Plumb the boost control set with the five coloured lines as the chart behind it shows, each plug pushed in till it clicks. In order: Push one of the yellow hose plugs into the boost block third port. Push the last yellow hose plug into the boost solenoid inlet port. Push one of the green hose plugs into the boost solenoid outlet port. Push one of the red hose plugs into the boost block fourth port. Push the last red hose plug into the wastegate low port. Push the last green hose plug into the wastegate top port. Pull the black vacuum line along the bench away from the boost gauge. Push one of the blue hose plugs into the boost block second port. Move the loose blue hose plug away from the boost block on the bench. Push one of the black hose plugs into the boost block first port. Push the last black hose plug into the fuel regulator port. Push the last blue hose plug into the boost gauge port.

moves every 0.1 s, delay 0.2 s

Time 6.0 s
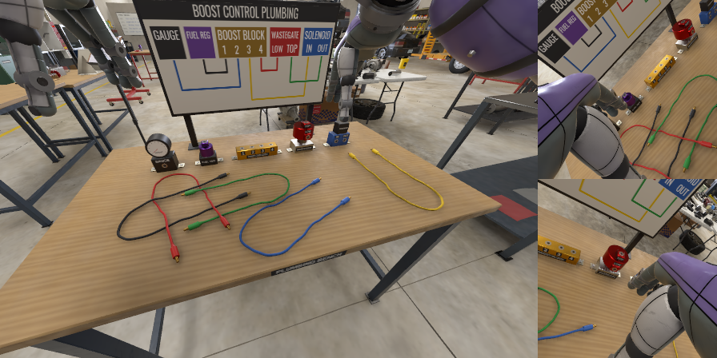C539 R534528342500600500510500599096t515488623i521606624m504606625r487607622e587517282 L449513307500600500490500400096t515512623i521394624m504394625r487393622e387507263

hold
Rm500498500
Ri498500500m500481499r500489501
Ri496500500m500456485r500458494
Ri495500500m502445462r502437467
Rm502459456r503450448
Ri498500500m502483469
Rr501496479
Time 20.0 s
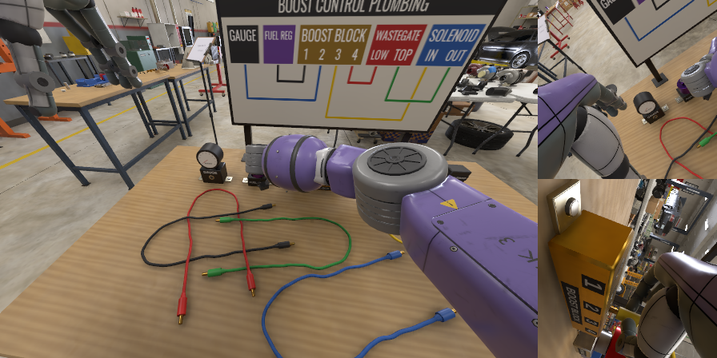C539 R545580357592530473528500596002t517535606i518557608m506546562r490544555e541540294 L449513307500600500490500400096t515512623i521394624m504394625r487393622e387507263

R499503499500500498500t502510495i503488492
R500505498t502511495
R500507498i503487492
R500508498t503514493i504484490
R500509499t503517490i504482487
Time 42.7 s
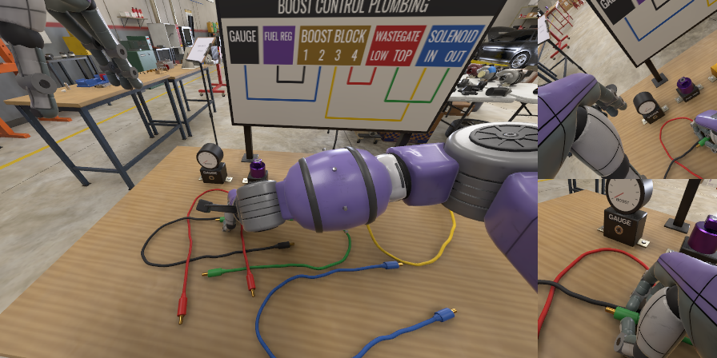C539 R472596324459591499496500600001t518535606i519559607m506543571r490540562e566532292 L449513307500600500490500400096t515512623i521394624m504394625r487393622e387507263

Rt503523485i504479486m500500497r500501497
hold
Ri504478485m500500497r500501497
hold
hold
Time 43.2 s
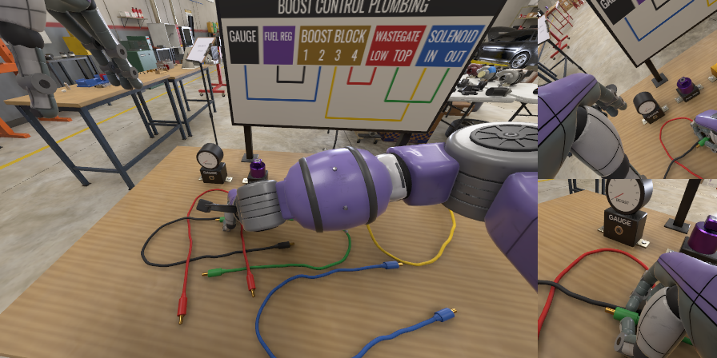C539 R472596324459591499496500600001t518535606i519559607m506543566r490542558e566532292 L449513307500600500490500400096t515512623i521394624m504394625r487393622e387507263

Rm500501498r500501498
hold
hold
hold
R500498498
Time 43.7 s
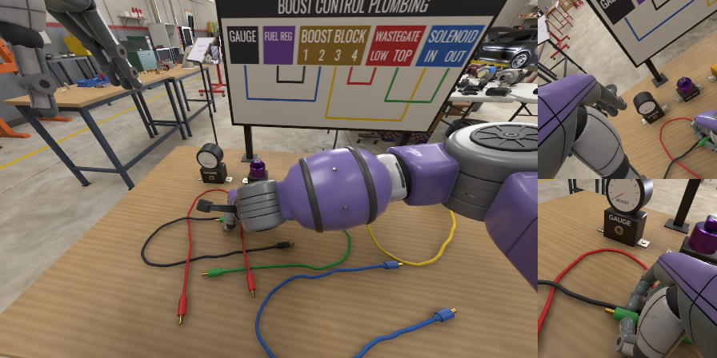C539 R472596324459591499496500600001t518535606i519559607m506544563r490543556e566532292 L449513307500600500490500400096t515512623i521394624m504394625r487393622e387507263

R501492497
R508481494500500500500
R516471490t503520487i504481487m500501499r500501499
R527464483t502516490i503484490m500501498
R535460477t502514492i503486492e537469482 Le500501500
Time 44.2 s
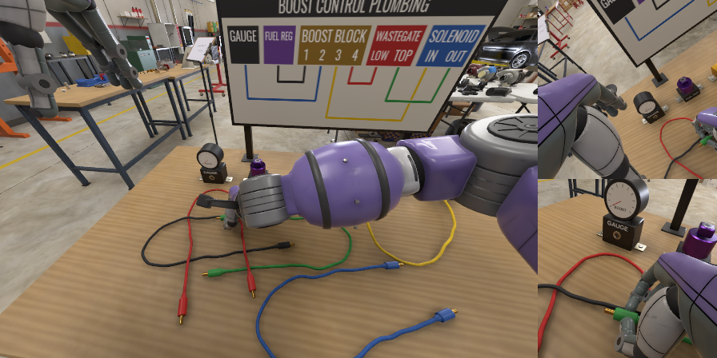C539 R476589321459591498496500600001t518535606i519558608m506544563r490543556e570528291 L449513307500600500490500400096t515512623i521394624m504394625r487393622e387507263

R540458474t502516490i503484490e542467475
R542457473t502519488i504482488m500500501
R542461480498502500500t503521486i505480486
R544464489497506501500t503523485i504478484r500500501
R547471504495512503500t503524484i505478483
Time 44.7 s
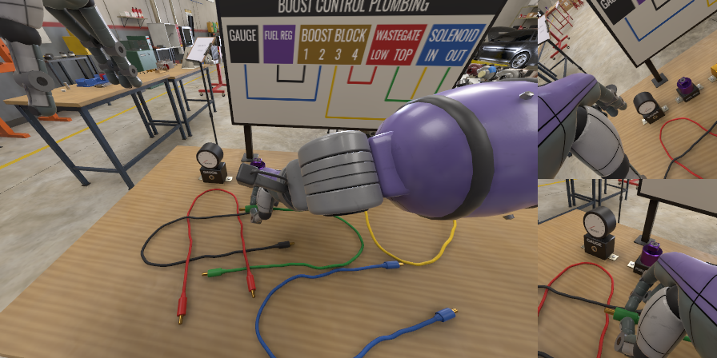C539 R497566309458591499497500600001t518536606i518558608m506545562r490544555e592512277 L449513307500600500490500400096t515512623i521394624m504394625r487393622e387507263

R551476516494518505500e533496464
R556482522492522507500e530500464
R558487522492524507500t503521486i505479485
R562492519491524507500t503518489i504482488m500500499r500500499
R564496515491524507500t502514492i503486491
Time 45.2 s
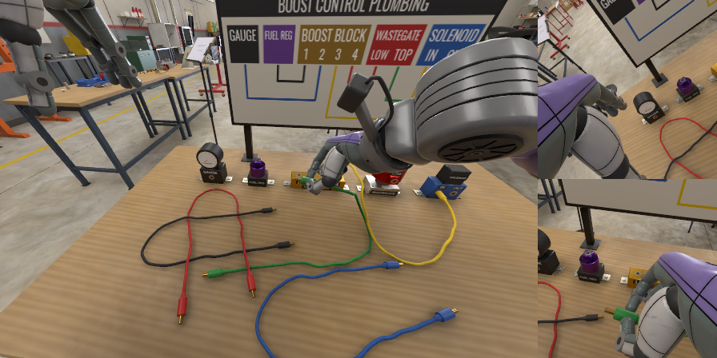C539 R525554316449586504530513595001t518536607i518559608m506545563r490544556e610512258 L449513307500600500490500400096t515512623i521394624m504394625r487393622e387507263

R565501509491524507500t501511494i502488493
R565504503491523506500t502513493i503487492e518513465
R566507498491523507500t502512493e515512464
R563509493492522507500t502513493m500500501
R559512489492521506500t501513493r500500501
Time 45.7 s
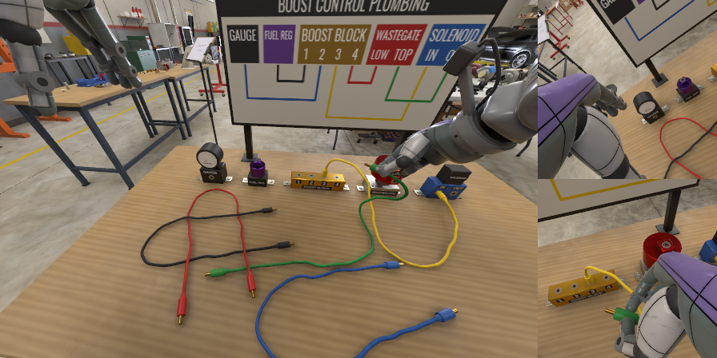C539 R560554320442580514563534570001t518535606i518558609m506545562r490544555e621519238 L449513307500600500490500400096t515512623i521394624m504394625r487393622e387507263

R557514485492521506500
R557516480493521506500t501512493i502488492
R555517476493520506500t501511494i502488493
R554518473493519506500
R552519470493519506500t502513493i502487492
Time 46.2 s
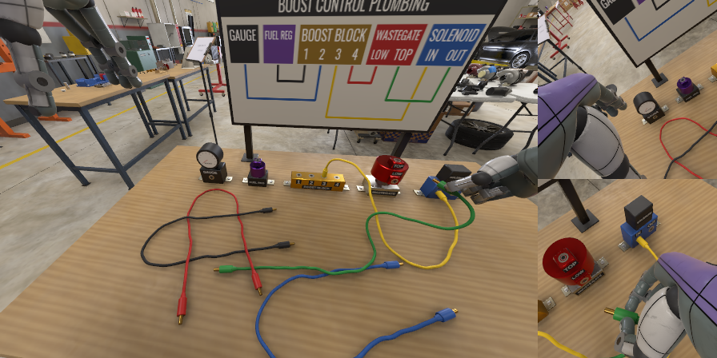C539 R591562311440575527579551535001t518536606i519558609m506545563r490544556e625530219 L449513307500600500490500400096t515512623i521394624m504394625r487393622e387507263

R550521465493520506500t502514492i501486491
R547520464494519506500t502516491i500484489e495518465 Le500500500
R542519472495517505500e495515475
R536517485495515504500t502513493i500486492r500500499e497509488
R525514512497509503500i501487492
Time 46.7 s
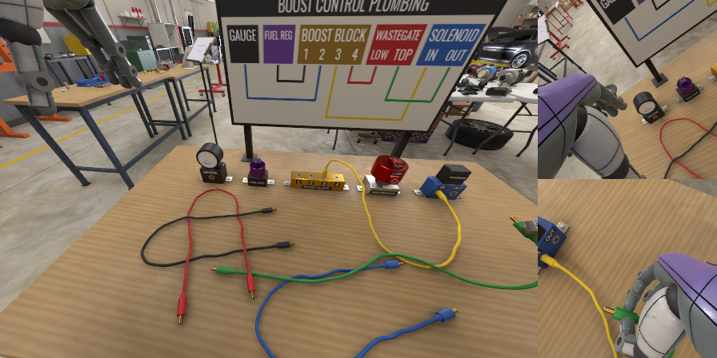C539 R617573294442571540578562501001t517536606i520558609m506545563r490544556e624539201 L449513307500600500490500400096t515512623i521394624m504394625r487393622e387507263

R515513537498504501500
R509517552499502500500
R507521557t503515491i500485489r500500501
R506525557t503517490i500483488
R505527552t504520488i502481486
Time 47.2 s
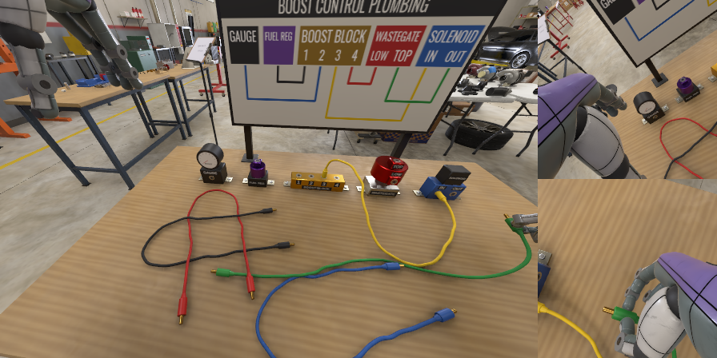C539 R627582313444571543575565491001t517536606i521558609m506545563r490544555e625532219 L449513307500600500490500400096t515512623i521394624m504394625r487393622e387507263

R503523542t504522486i505480486
R503515531t504524484i505478484
R502506520
R501501511
Rt504522485i505479484
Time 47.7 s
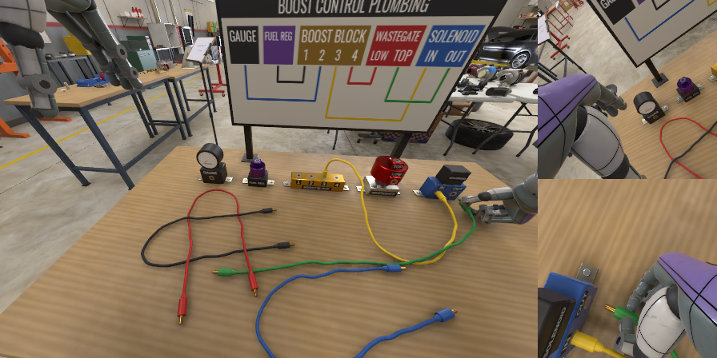C539 R629592332444571543576565492001t518536607i518558608m506545563r490544556e622530240 L449513307500600500490500400096t515512623i521394624m504394625r487393622e387507263

R500500501t503518489i504483488m500500499r500500499
Rt502514492i503486491m500501498r500500498
Rt502511494i502489493m500500499r500500499
hold
Rm500499501r500500501
